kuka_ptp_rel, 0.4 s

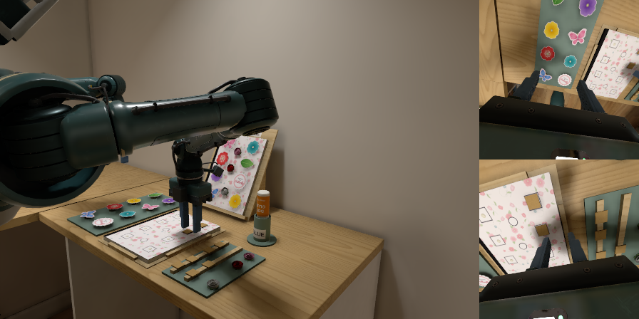R joints 100 27 -117 103 -87 66 -106, 434 -96 44, 1 0 -100, 0 -100 0, 33. L joints 100 51 -91 112 -82 94 -119, 419 206 182, 0 0 -100, -1 -100 0, 72. Torso joints 361. Base. Camera -149 -717 419, 76 61 -23, 63 -78 2

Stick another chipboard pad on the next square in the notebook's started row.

R: PTP_REL {A1 4.76, A2 15.16, A3 -5.60, A4 13.58, A5 -4.13, A6 -1.06, A7 -1.69}
L: PTP_REL {A1 0.26, A2 0.00, A3 0.17, A4 -0.10, A5 0.29, A6 0.28, A7 -0.06}
SET_torso({t1 -2.7})
